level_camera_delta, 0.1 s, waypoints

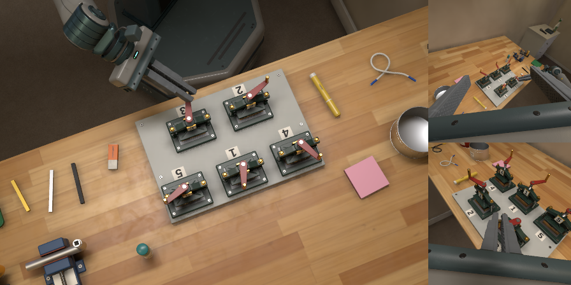R -74 1126 435, 74 60 -31, -39 0 -92, 7. L 334 741 639, -49 45 -75, -85 -41 32, 128. Camera 2064, -1 96 28, 100 2 0

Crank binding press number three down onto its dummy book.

R531500485500499498493 L502500499
